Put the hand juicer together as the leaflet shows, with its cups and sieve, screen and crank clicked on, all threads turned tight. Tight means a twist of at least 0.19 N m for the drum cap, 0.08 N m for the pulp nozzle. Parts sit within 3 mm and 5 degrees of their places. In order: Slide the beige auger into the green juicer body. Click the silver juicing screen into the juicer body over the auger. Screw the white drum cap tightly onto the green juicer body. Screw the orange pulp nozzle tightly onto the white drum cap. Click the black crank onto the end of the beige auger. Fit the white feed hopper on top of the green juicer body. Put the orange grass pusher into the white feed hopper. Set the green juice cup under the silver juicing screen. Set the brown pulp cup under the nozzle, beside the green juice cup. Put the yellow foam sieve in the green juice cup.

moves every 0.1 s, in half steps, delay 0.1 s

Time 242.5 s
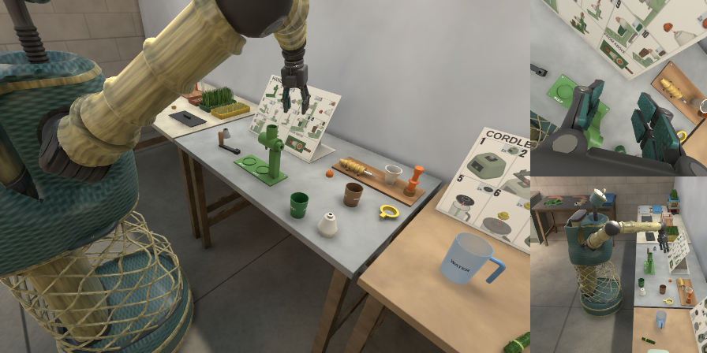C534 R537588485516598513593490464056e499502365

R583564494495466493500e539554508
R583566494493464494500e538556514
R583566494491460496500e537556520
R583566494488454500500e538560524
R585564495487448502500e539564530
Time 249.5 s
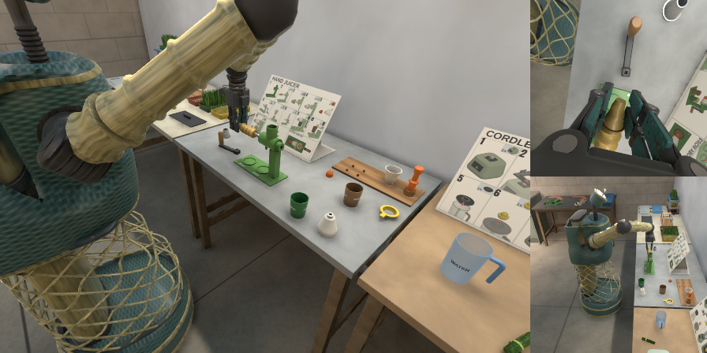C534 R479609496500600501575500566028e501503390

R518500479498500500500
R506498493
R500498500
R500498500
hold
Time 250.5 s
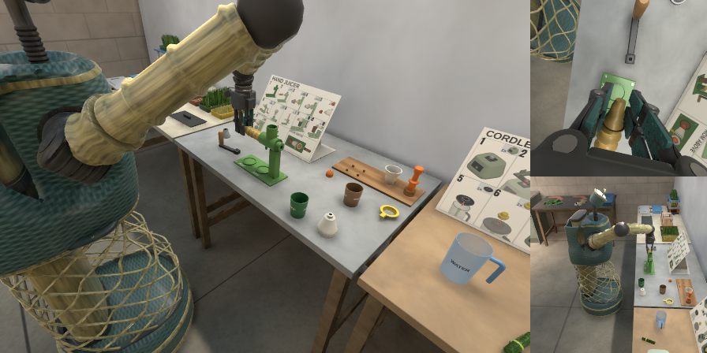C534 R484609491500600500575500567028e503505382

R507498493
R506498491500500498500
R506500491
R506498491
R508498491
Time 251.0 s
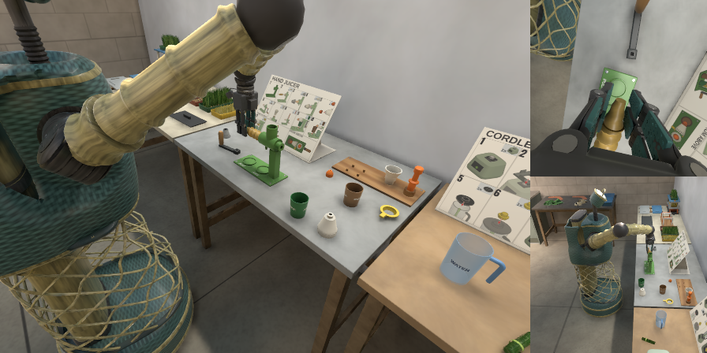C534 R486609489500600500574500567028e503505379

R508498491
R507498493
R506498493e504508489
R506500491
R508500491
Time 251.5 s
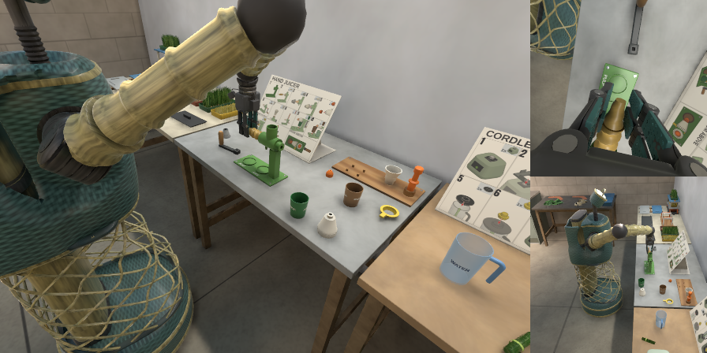C534 R488609486500600500574500567028e503506376

R508498491
R508498491
R508498491
R508500491
R506500493
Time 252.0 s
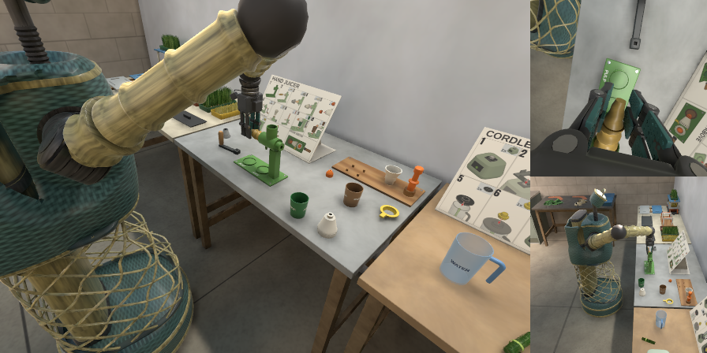C534 R491609484500600500574500567028e504507373

R506498493
R506498491
R508500491
R508500491
R507498493
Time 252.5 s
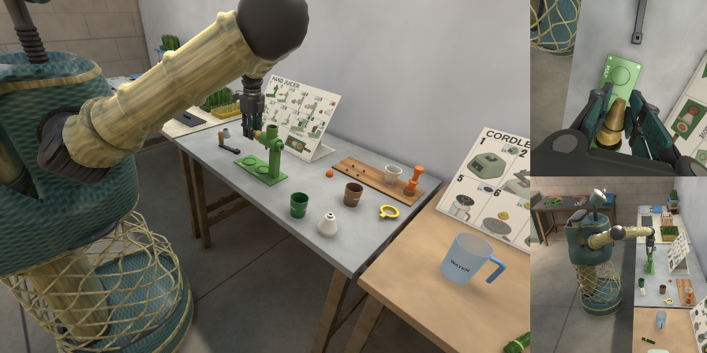C534 R493609482500600500574500567028e504508371

R506498493
R506498491
R506500491
R508500491
R507498493
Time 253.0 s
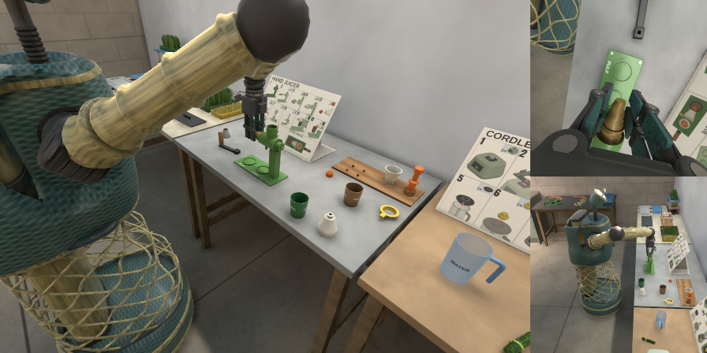C534 R495609479500600500574500567028e504508368

R506498493
R506498491
R508498491e505510487
R508498491e504510489
R508500491e500504490
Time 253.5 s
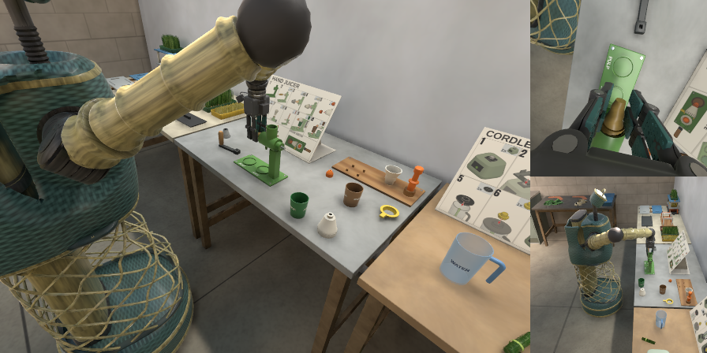C534 R497609477500600500574500567028e504510365

R506500493
R506498493
hold
R500500500
hold
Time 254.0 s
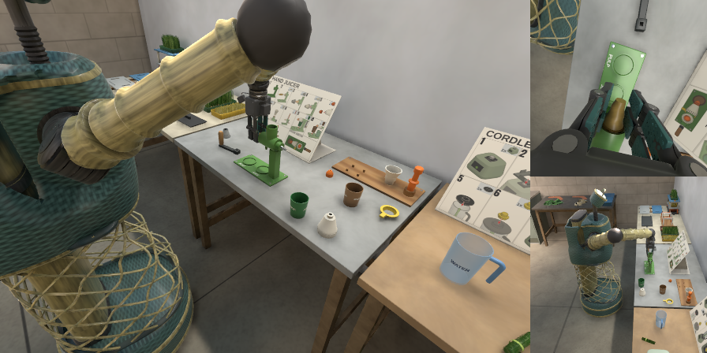C534 R498609476500600500574500567028e504511363

hold
hold
R500498498
hold
R500498500
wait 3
R500500500500500500518
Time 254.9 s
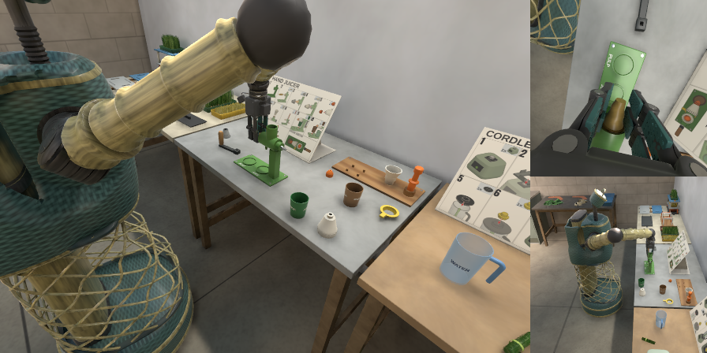C534 R498609476500600500574500567028e504510364

hold
hold
hold
R498498502
R493482507
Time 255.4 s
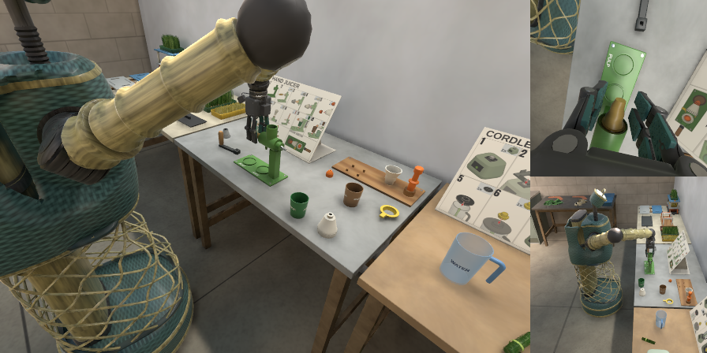C534 R498609476500600500574500567046e504510363

R485464515500504500500
R472466537496516501500
R459484561493532505500e492470580
R451508580491544506500e492474609
R450524588491552506508e487476624
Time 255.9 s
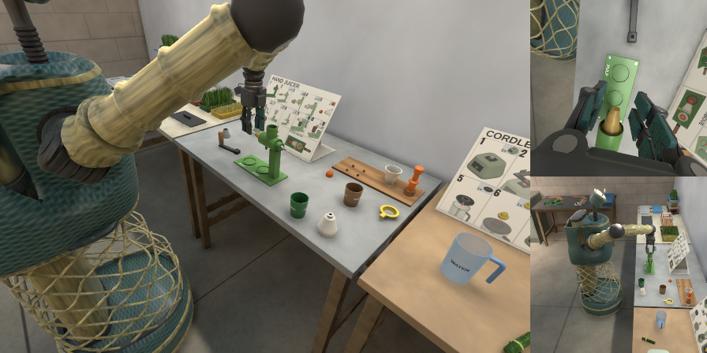C534 R492603484499600497582503557046e502504373

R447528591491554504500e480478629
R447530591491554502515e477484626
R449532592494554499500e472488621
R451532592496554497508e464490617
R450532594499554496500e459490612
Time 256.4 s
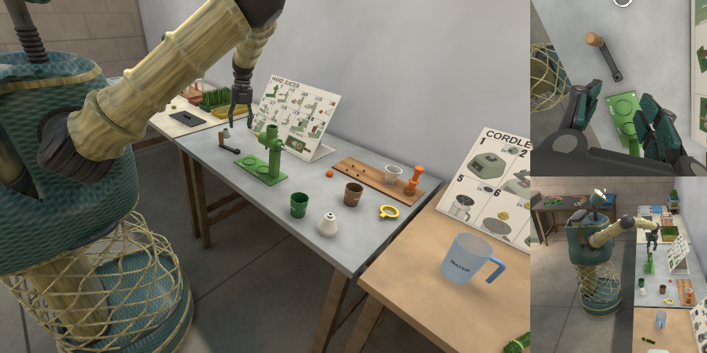C534 R477612511493599490600507504065e493498414

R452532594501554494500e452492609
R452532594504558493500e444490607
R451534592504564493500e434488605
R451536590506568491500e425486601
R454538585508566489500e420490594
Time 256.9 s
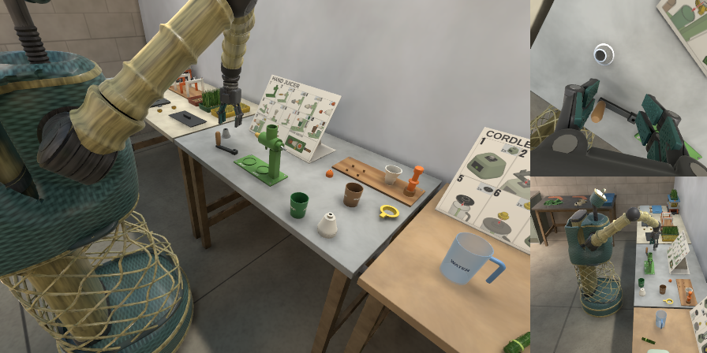C534 R465620534495600493590502456070e481496438

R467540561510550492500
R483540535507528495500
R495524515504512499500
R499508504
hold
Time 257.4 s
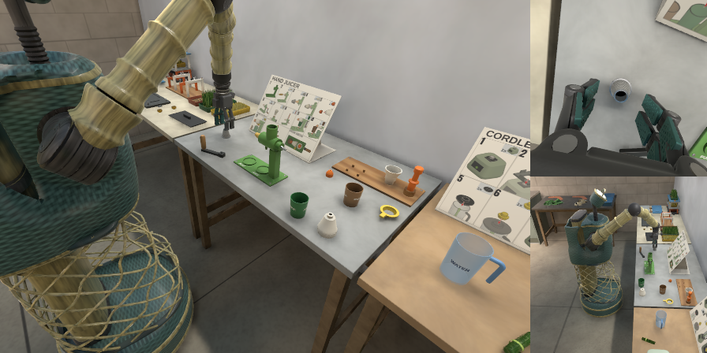C534 R457630548500600499567500425070e467496456

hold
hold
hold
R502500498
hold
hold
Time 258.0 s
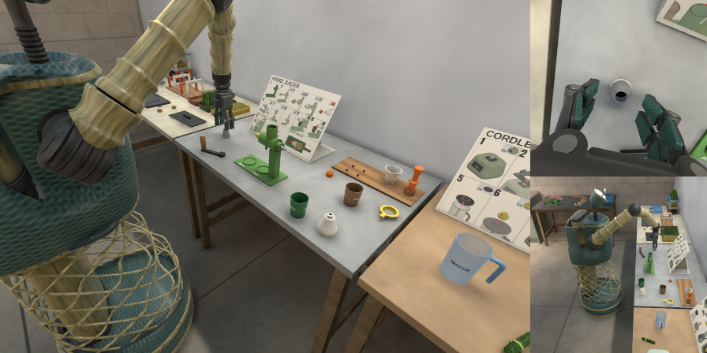C534 R458630548500600500567500426070e467496455

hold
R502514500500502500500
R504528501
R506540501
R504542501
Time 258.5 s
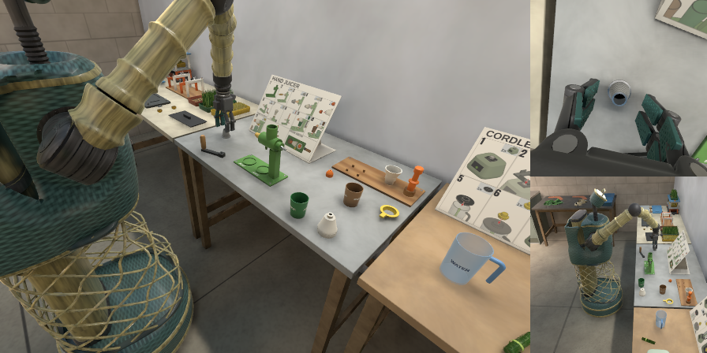C534 R458633548500600500566500425070e467498457

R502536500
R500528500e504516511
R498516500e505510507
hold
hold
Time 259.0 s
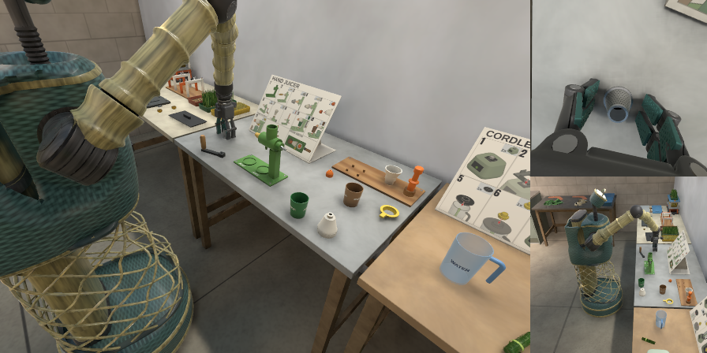C534 R459642548500600500566500425070e468502460

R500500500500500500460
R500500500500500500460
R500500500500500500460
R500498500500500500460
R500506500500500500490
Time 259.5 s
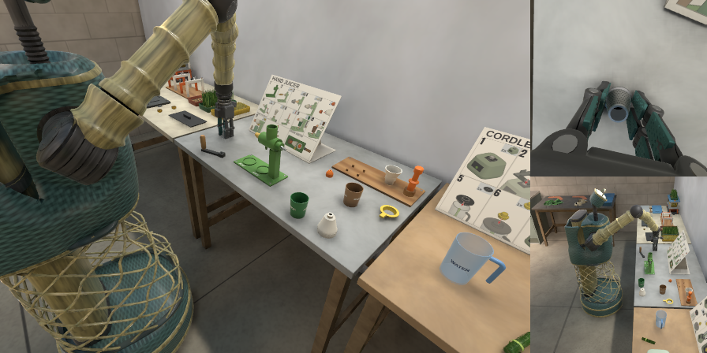C534 R459641548500600500566500425037e468502460

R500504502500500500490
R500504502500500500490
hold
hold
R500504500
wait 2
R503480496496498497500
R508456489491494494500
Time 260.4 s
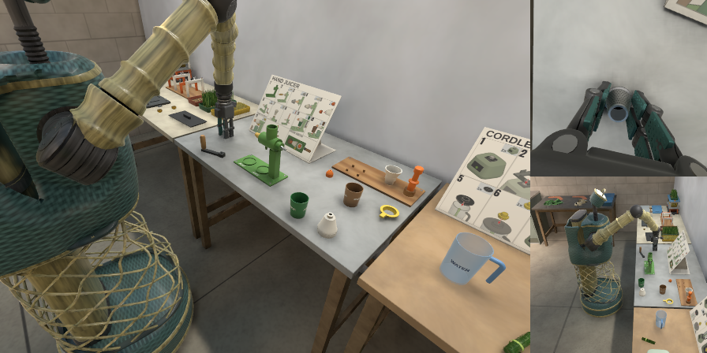C534 R459641548500600500566500425036e468502460

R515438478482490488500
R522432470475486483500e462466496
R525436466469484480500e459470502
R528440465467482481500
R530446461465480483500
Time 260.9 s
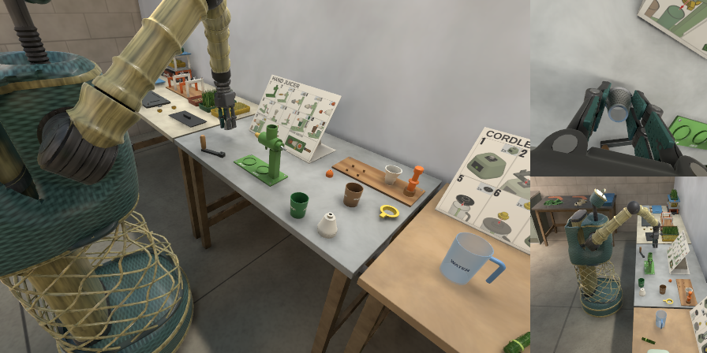C534 R463626542512598483572479434036e460494459

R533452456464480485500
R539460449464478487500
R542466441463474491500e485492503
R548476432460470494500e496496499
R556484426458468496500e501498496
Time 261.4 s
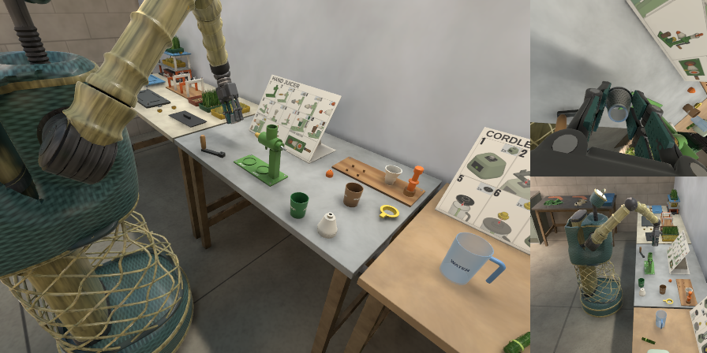C534 R473614529530586458579453461036e452489460

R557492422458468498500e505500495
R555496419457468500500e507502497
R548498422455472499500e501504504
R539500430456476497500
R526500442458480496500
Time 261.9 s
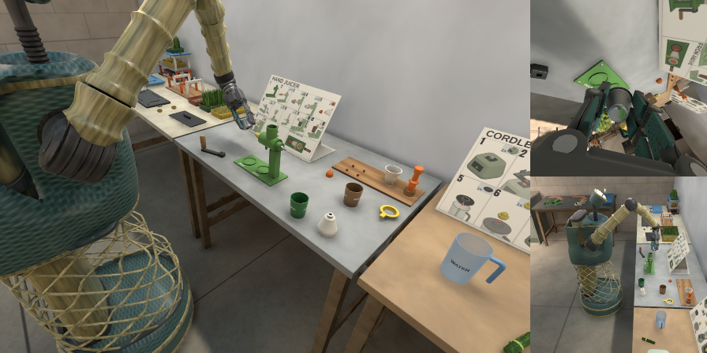C534 R487611508546565440584445505036e454489458

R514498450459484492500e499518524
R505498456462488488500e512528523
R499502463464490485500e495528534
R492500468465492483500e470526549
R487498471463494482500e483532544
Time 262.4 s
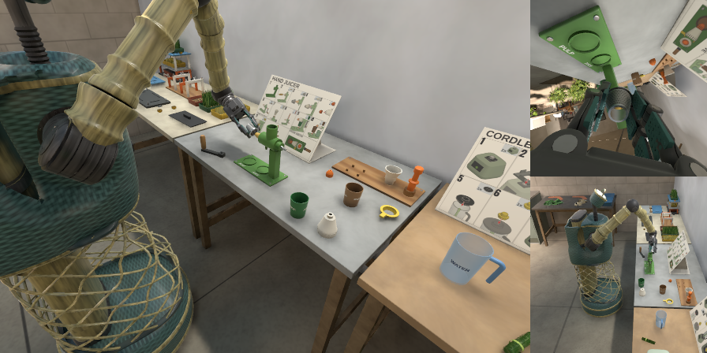C534 R491611495559536428576447536036e453494465

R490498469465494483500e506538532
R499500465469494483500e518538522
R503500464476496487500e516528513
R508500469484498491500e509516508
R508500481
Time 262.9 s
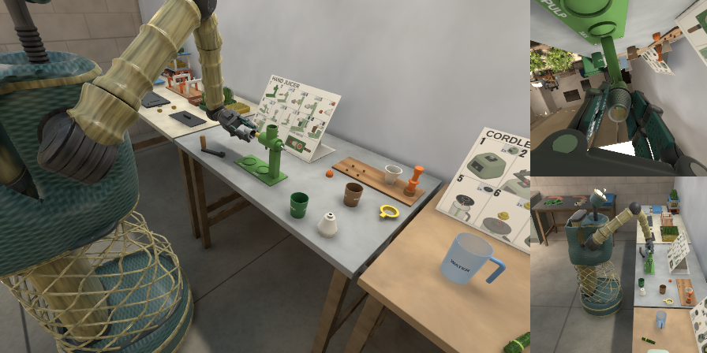C534 R490611486567505426566449556036e453502472

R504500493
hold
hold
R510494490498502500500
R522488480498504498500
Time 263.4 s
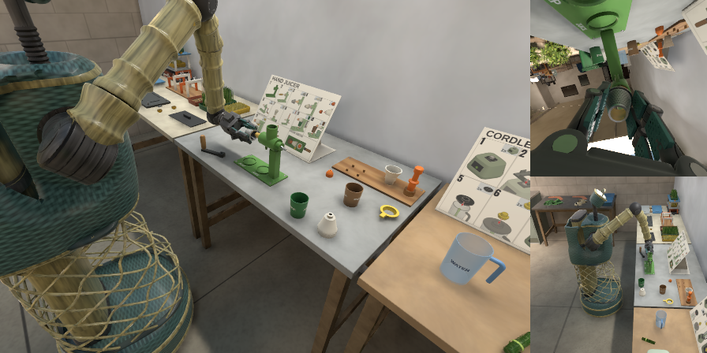C534 R491610483567501426565450558036e453503473

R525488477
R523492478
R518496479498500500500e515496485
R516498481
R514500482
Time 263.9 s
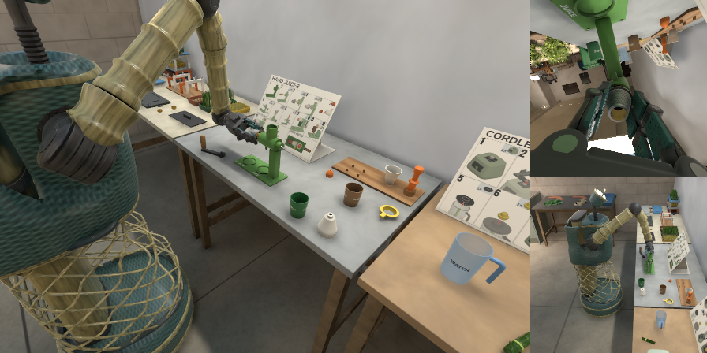C534 R497608477565499424565450557036e456501469

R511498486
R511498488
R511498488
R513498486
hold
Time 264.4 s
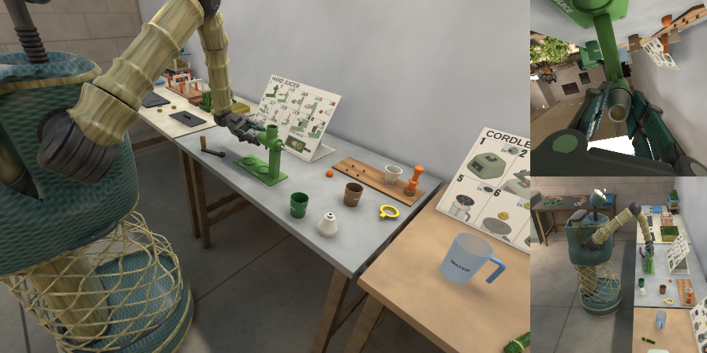C534 R499608475566499425565450557036e457500468

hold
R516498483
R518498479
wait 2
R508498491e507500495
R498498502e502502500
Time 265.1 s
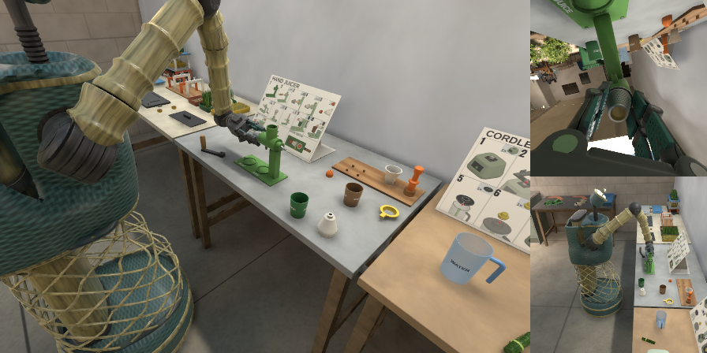C534 R499608475566499424565450557036e457500468

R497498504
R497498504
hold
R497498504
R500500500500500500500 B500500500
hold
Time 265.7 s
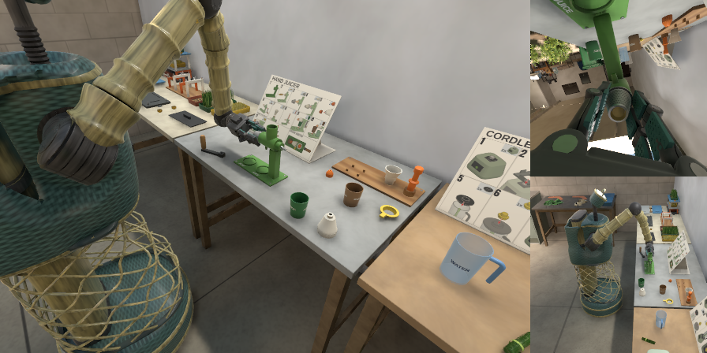C534 R499608475565499424565450557036e457500468

hold
hold
R500500500500500500522
hold
hold
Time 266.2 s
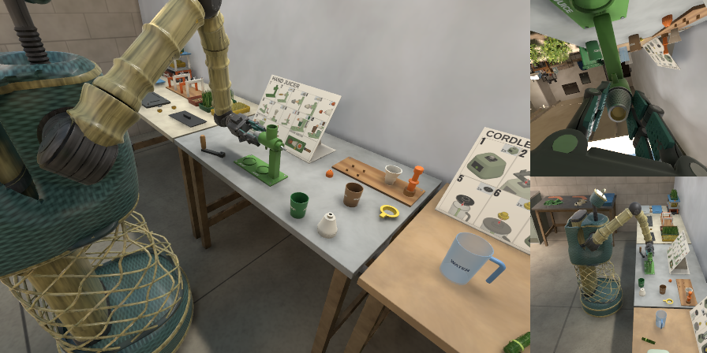C534 R499608475565499424565450557046e457500468

hold
R498498502
R485498515
R469498534e482506519
R463484531504500503500e485488501
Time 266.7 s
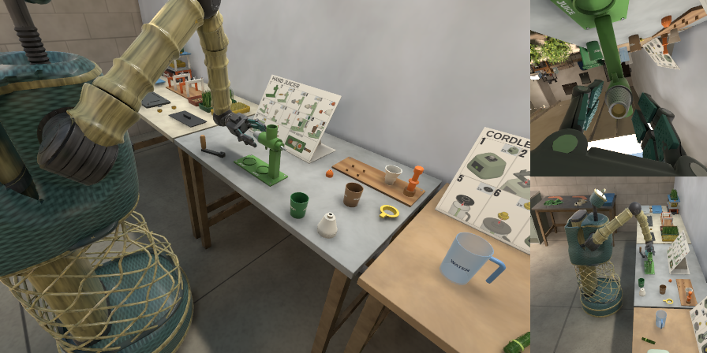C534 R497608477565499424566450557058e456500468

R465468511510502510500
R471446482517502518500
R475428462522502525500e510412388
R481420451523502529500e521408357
R487420442525502529508
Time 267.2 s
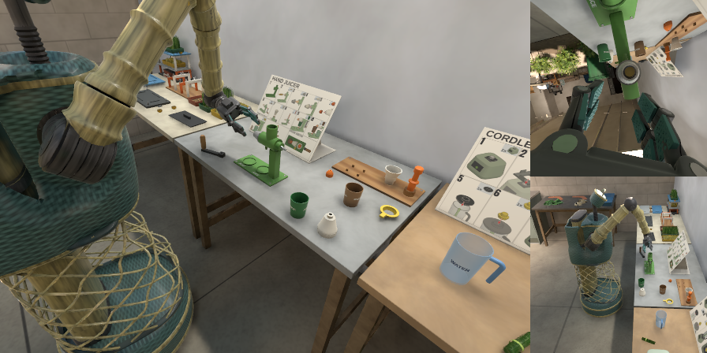C534 R489595476563519425573454550058e455487455

R497434434524502531500e491416351
R506452428522500533516e491432353
R518472420520496533500e510454349
R534494411518494532509e529476345
R545512409516494532500e547500346
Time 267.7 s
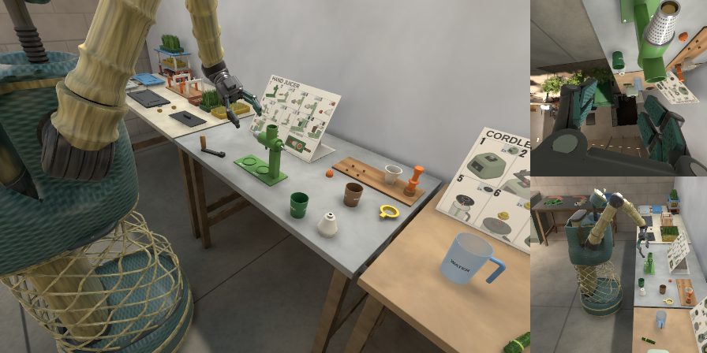C534 R490583456553552434585468543079e457468414

R548526412512492531500e557520348
R554536415511488529500e557532357
R556542415509488524500e552540364
R555546417510488522500e546548371
R555548421510488522500e542556374
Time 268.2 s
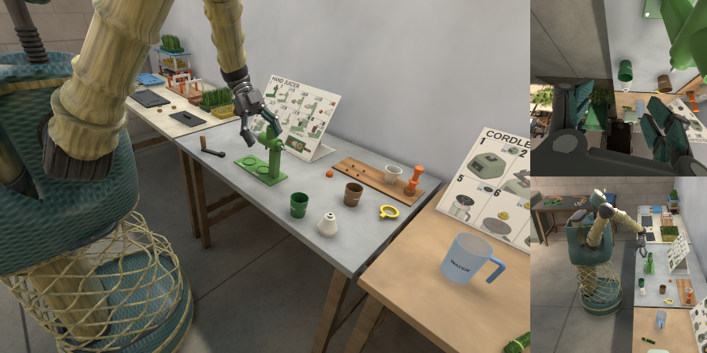C534 R505592432542573445586487549084e471473374

R559548422510488522500e534562372
R561548422512488521500e526568371
R562546425514488521500e519576367
R566544426516488522500e510584367
R570542426518488522500e502592368
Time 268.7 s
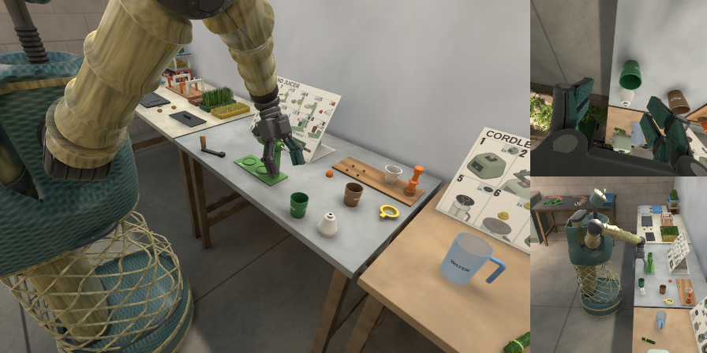C534 R521606411529587459582500558084e480491338

R571538431522488521500e497600373
R571532439526492522500e495604385
R574526448528494522500e493602403
R572524455529496520500e495598424
R567526460529496520500e500594441
